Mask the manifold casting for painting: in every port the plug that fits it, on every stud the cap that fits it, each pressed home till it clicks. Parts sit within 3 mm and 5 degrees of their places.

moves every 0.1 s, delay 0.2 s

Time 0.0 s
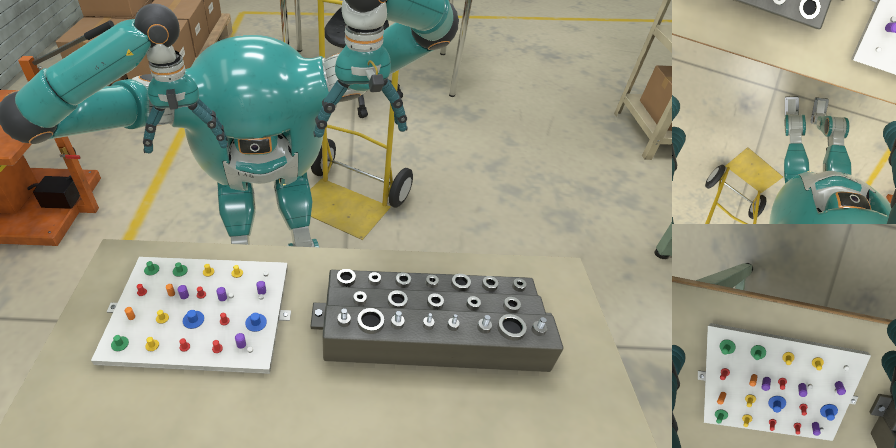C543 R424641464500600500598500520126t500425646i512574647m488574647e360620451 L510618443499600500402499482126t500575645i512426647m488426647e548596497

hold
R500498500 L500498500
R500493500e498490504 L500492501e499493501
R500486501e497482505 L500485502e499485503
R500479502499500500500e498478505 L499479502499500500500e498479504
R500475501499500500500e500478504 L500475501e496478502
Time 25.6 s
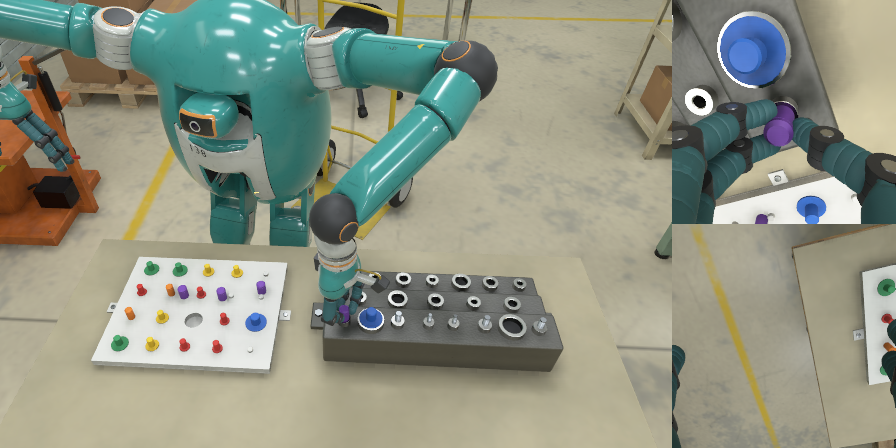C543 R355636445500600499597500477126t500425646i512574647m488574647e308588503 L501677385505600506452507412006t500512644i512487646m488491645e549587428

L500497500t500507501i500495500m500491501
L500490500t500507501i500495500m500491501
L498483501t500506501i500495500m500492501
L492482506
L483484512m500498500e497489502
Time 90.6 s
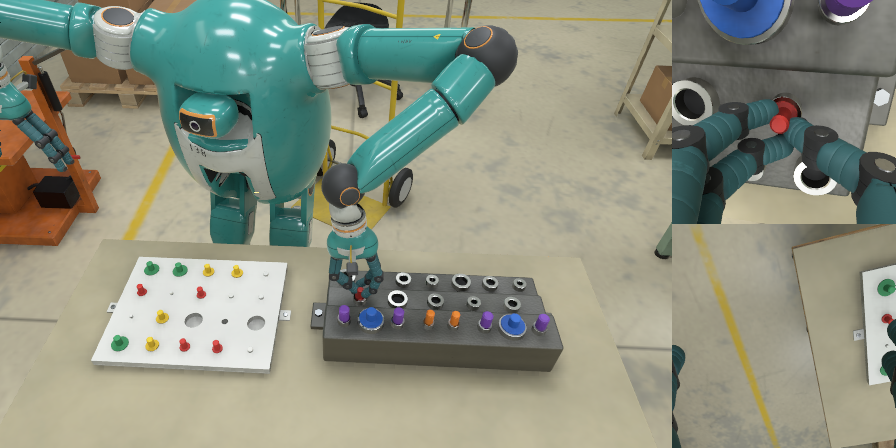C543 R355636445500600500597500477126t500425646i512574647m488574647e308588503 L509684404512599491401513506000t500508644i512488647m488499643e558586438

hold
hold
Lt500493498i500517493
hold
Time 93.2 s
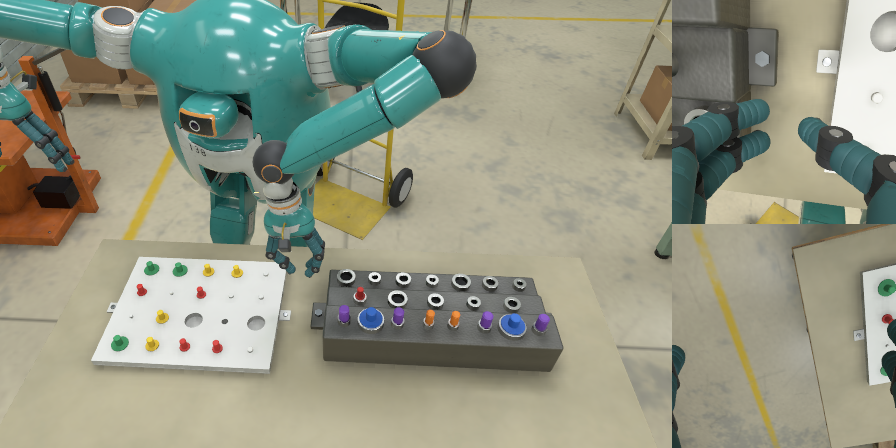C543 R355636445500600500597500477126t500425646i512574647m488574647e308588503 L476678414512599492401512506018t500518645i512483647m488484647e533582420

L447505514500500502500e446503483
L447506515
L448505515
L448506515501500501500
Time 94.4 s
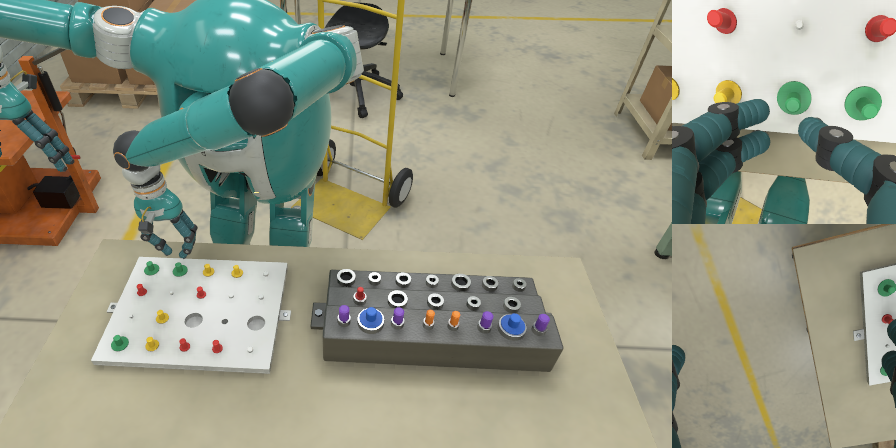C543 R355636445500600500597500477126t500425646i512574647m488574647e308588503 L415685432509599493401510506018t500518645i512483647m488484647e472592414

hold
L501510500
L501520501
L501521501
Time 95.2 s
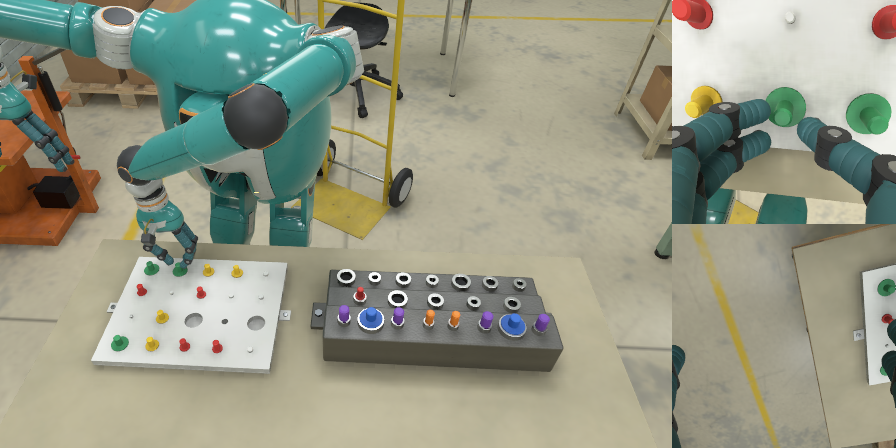C543 R355636445500600500597500477126t500425646i512574647m488574647e308588503 L415694432509599493401509506012t500515645i512485647m488486647e470598413

Lt500495500i500505500m500505500
Lt500501500i500500499m500505500
Lt500501500m500505500
Lt500495498i500505498m500502499
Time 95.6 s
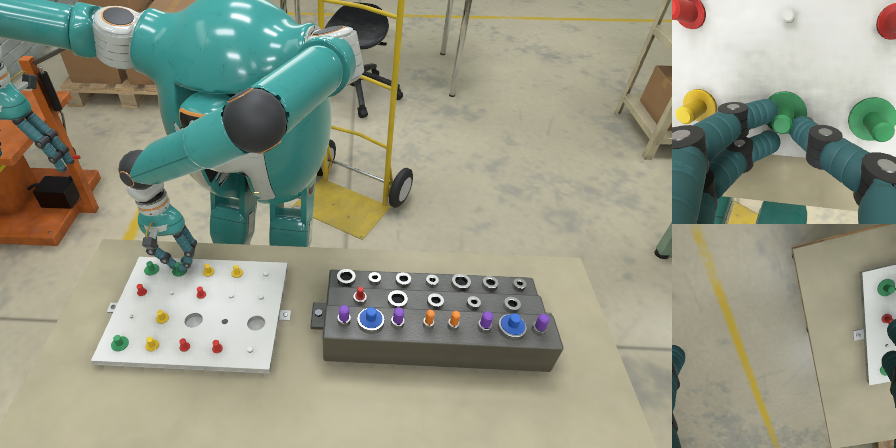C543 R355636445500600500597500477126t500425646i512574647m488574647e308588503 L415695432509599493401509506006t500512646i512487647m488492647e470599413

L500497500t500489496i500509498m500505497
L500493500t500484493i500513496m500508495
L501487500i500514495
L504481499i500516494
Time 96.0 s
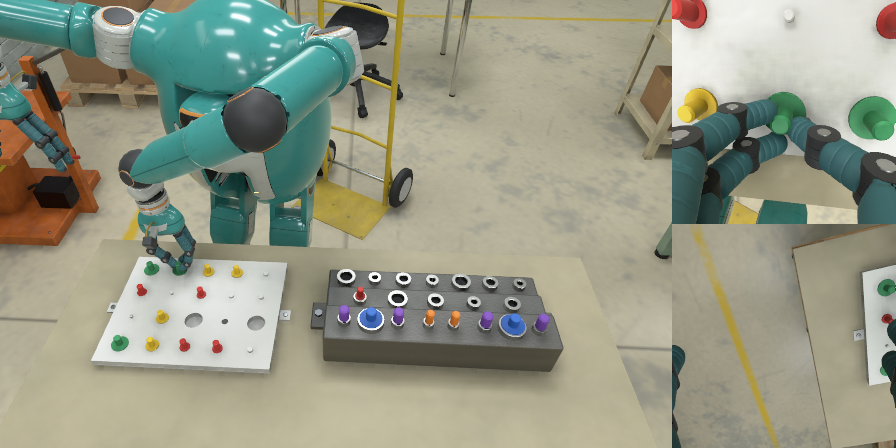C543 R355636445500600500597500477126t500425646i512574647m488574647e308588503 L415694432509599493401509506000t500509645i512487647m488498644e470598413

L517476496t500489495
L532475493
L543481491i500516493e542478495
L547488489
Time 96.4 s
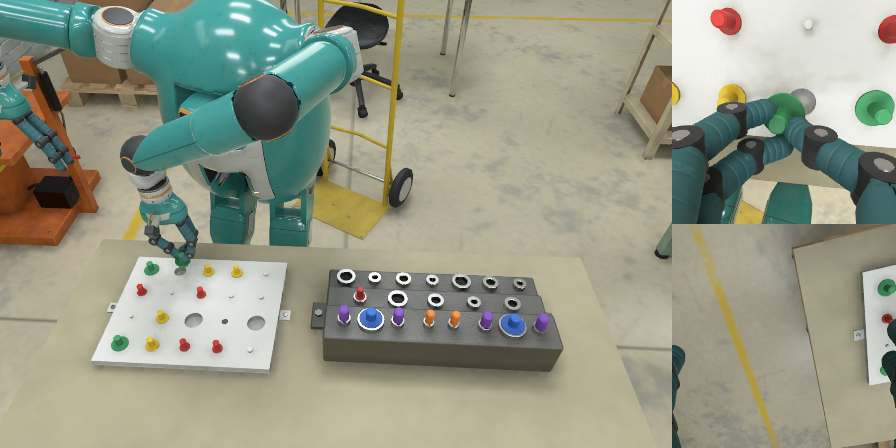C543 R355636445500600500597500477126t500425646i512574647m488574647e308588503 L422684431509599493401509506000t500508644i512487647m488499643e479590412

L549492489
L549493489
L550493489
L550493489e551490509
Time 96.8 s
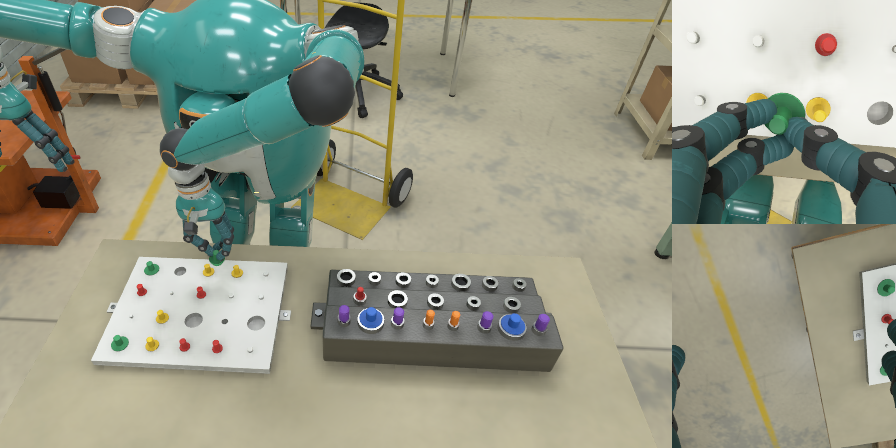C543 R355636445500600500597500477126t500425646i512574647m488574647e308588503 L443680426508599493401509506000t500509644i512487647m488499643e500585411

L549493489e551491513
L548493490e552494517
L549493489e553496521
L550493489e552497526
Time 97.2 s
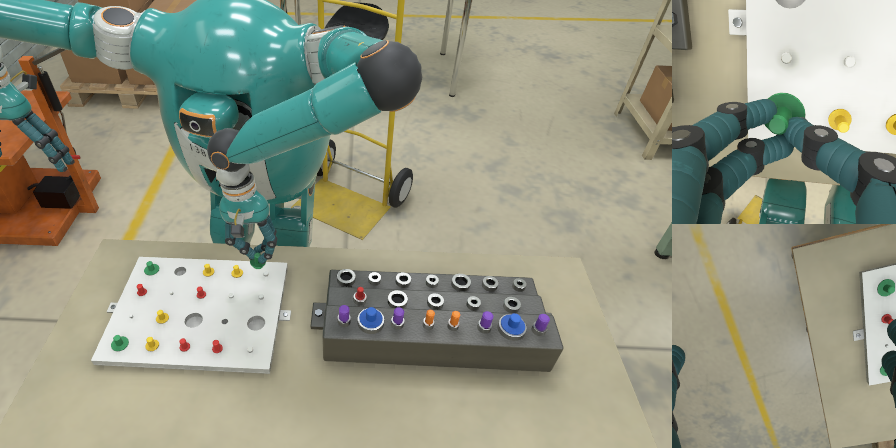C543 R355636445500600500597500477126t500425646i512574647m488574647e308588503 L465677421508599493401509506000t500509644i512487647m488499643e524581416

L550493489e551499530
L549492489e547500534
L550494490
L549493489500500499500
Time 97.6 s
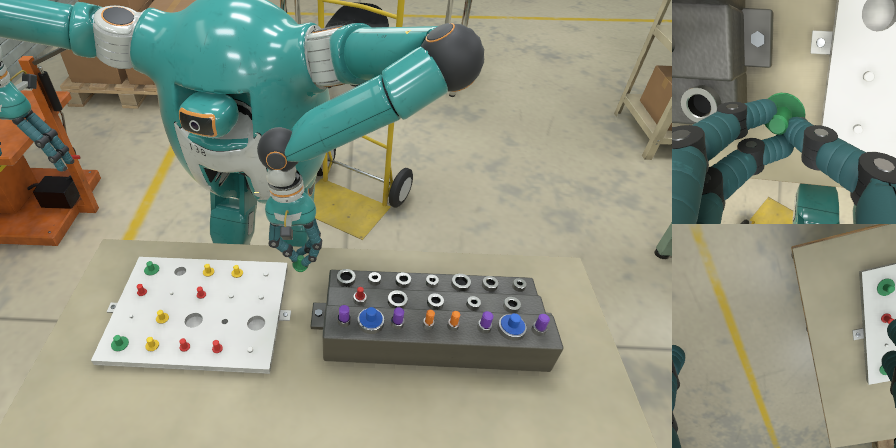C543 R355636445500600500597500477126t500425646i512574647m488574647e308588503 L487674416508599493401509506000t500509644i512487647m488499643e547581429

L549495489
L549497489
L550498490
L549499490
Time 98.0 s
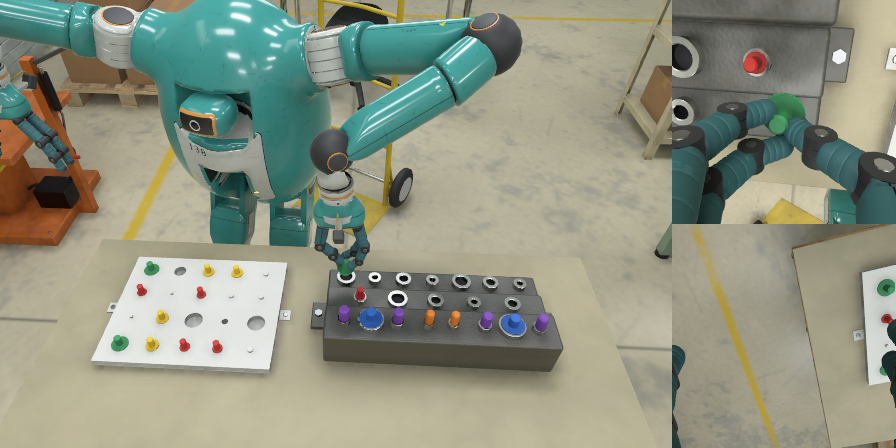C543 R355636445500600500597500477126t500425646i512574647m488574647e308588503 L508672410508599493401509506000t500509644i512487647m488499643e564584447

L542501491
L534502492
L519501495
L506500499
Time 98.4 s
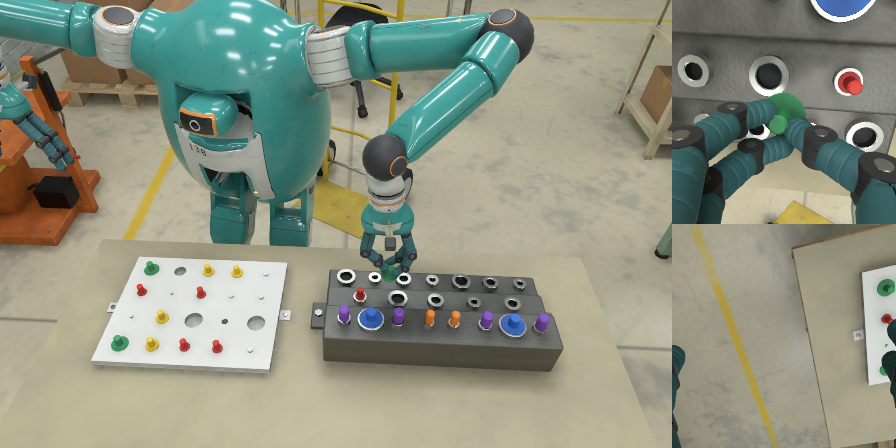C543 R355636445500600500597500477126t500425646i512574647m488574647e308588503 L527672406508599493401509506000t500509644i512487647m488499643e572587459

Li500517493
hold
L499501499500500499500
L498511493500500497500
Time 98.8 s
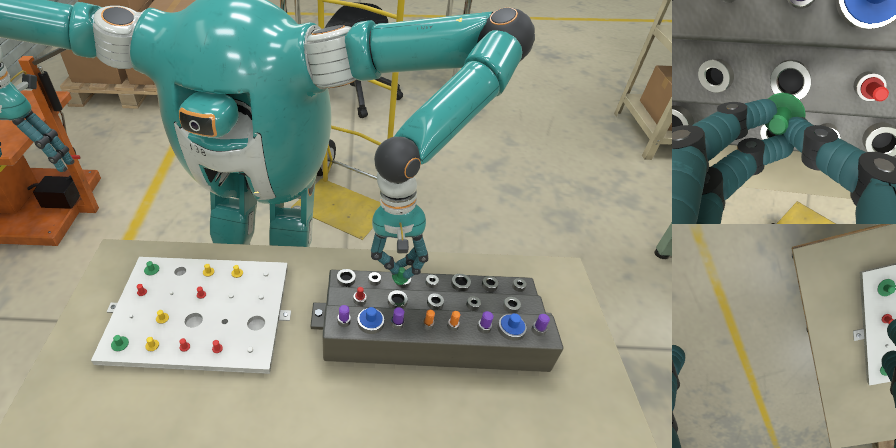C543 R355636445500600500597500477126t500425646i512574647m488574647e308588503 L528672406509599493401509506000t500509644i512487647m488499643e572588460

L497520488499500495500
L498519491
L499513497
L500510500
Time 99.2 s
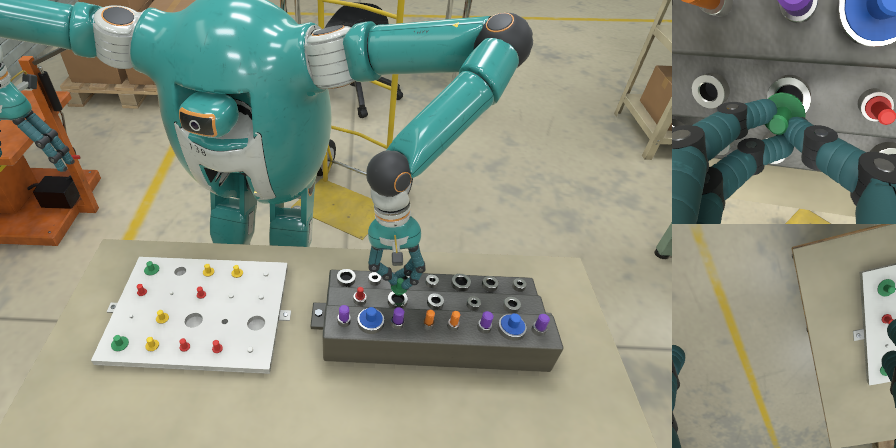C543 R355636445500600500597500477126t500425646i512574647m488574647e308588503 L527678402514599492401514506000t500509644i512487647m488499643e569588453

L500509501e496498495
L500508500
L500508500
L500509500
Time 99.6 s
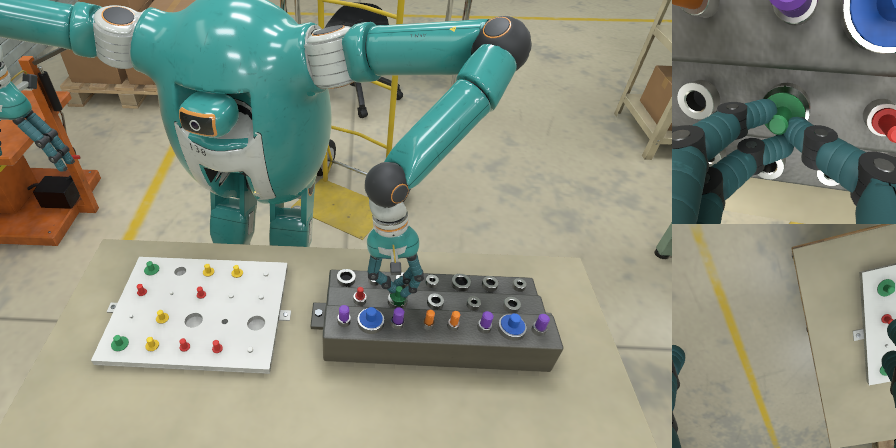C543 R355636445500600500597500477126t500425646i512574647m488574647e308588503 L527682402513599492401514506000t500509644i512487647m488499643e567587451

L500509500t500490496i500518492
L500508500
L501507500501500500500
Lt500492497i500517493
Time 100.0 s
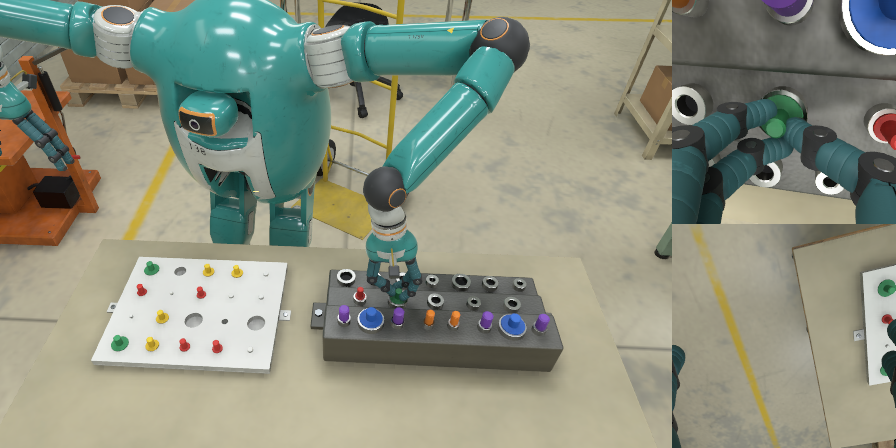C543 R355636445500600500597500477126t500425646i512574647m488574647e308588503 L527684402513599491401514506000t500507644i512487647m488499643e567587449

Lt500489495i500515495
L502505500
L501501500
L501497500
L501497500
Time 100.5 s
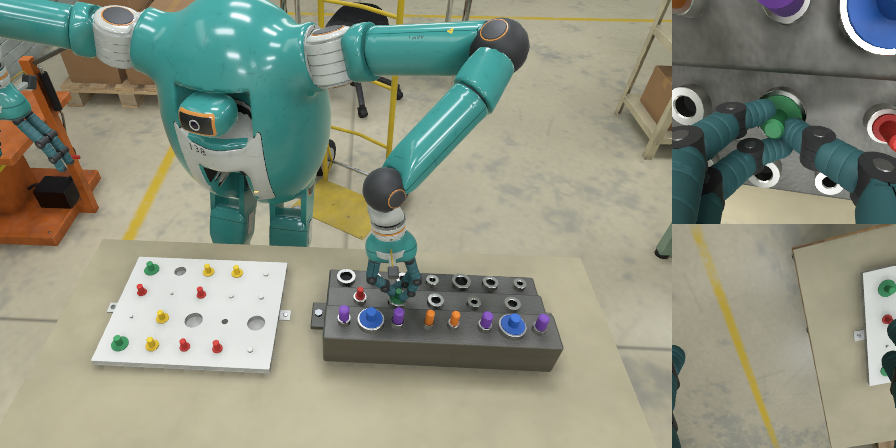C543 R355636445500600500597500477126t500425646i512574647m488574647e308588503 L527684402514599492401514506000t500507643i512487647m488499643e567588449

hold
L500498500
hold
Lt500491496i500511495m500503499
L500499500t500497499i500504499m500501500
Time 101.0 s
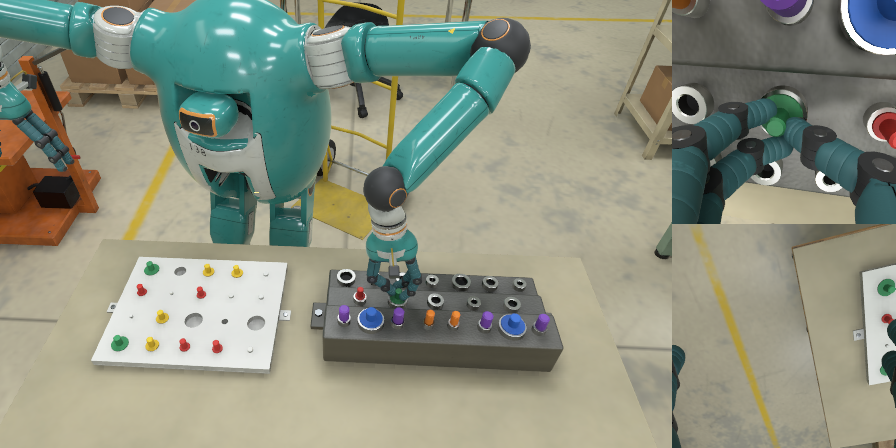C543 R355636445500600500597500477126t500425646i512574647m488574647e308588503 L527683402513599492401514506000t500508644i512487648m488499643e567588450

L499500500t500501500i500499500m500499500
L499499500t500502500i500498500m500498500
L500497500t500503500i500497500m500496500
L500491500t500504500i500496499m500495500
L498485501t500504500i500498499m500494501
L487483504t500505500m500490502
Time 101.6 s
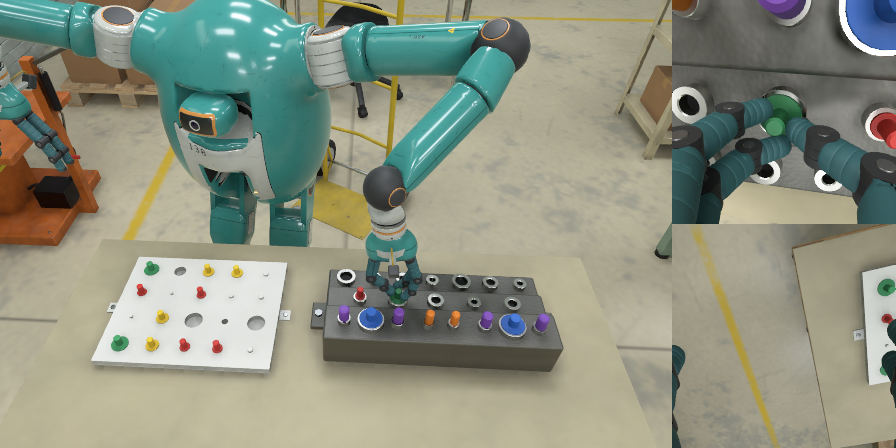C543 R355636445500600500597500477126t500425646i512574647m488574647e308588503 L527682402513599492401514506004t500511645i512484648m488496643e567587450

L473485507t500505500i500500499m500491502
L460492510t500504501m500493502
L451497513500500501500m500496502
L448501515m500497501
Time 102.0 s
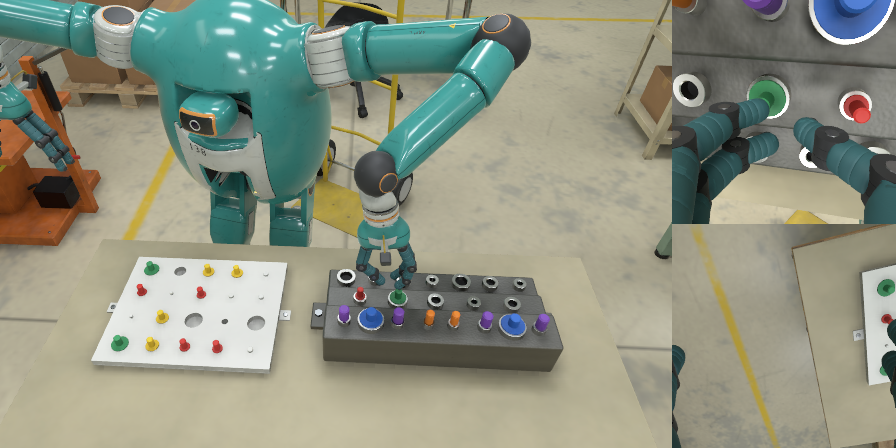C543 R355636445500600500597500477126t500425646i512574647m488574647e308588503 L519676405513599492401514506015t500517645i512483647m488487645e565585447

L448503516e468494463
L448506516501500501500e462493462
L448508516501500502500i500501500e456497463
L448509517500500502500
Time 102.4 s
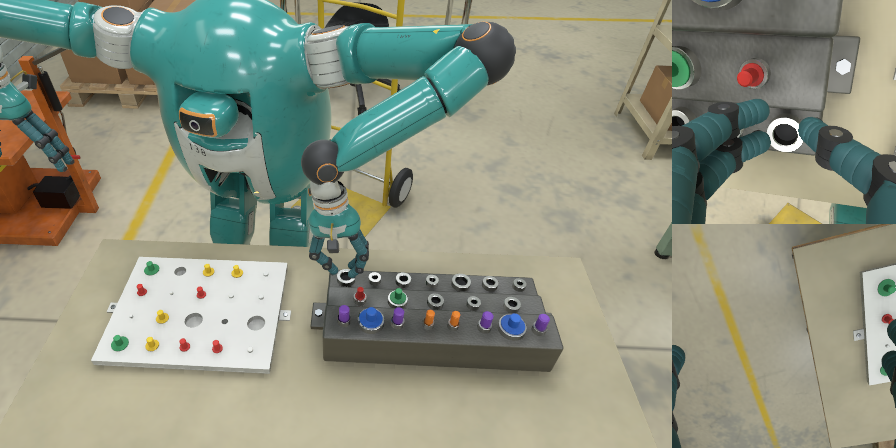C543 R355636445500600500597500477126t500425646i512574647m488574647e308588503 L496676412513599492401513507018t500518646i512482647m488483646e550583431

L449510518
L449508517500500502500
L449509518e447506476
L450509518e446506480
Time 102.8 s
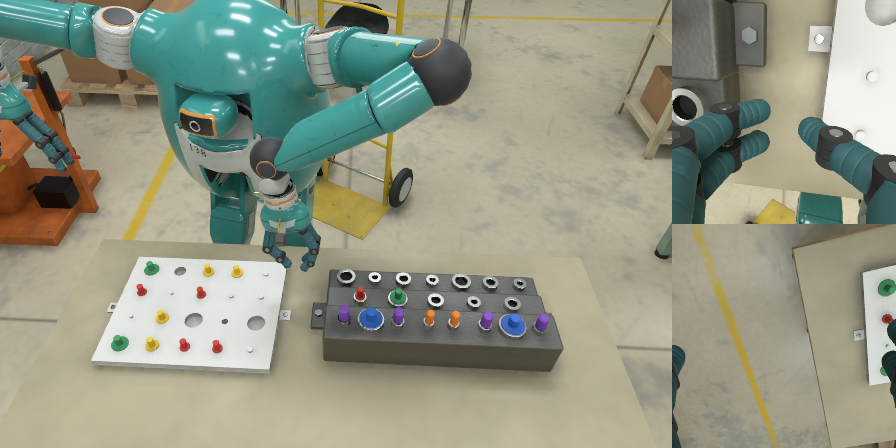C543 R355636445499600500597500477126t500425646i512574647m488574647e308588503 L474680419511599492401512507018t500518646i512483647m488483646e528585416

L451508518500500502500e446508486
L457508516
L467506513
L482503507501500501500
